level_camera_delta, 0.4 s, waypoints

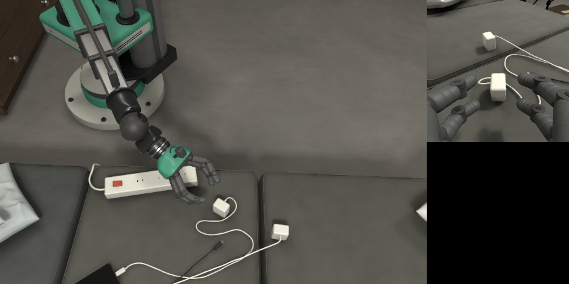R -19 815 411, 73 49 -47, -54 0 -84, 49, tips 18 -33 146, 18 32 147, -18 32 147, -18 -32 147. Camera 893, 0 82 57, 100 0 0

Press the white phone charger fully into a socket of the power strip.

R499513500500500499501t500500500i500500500m500500500r500500500
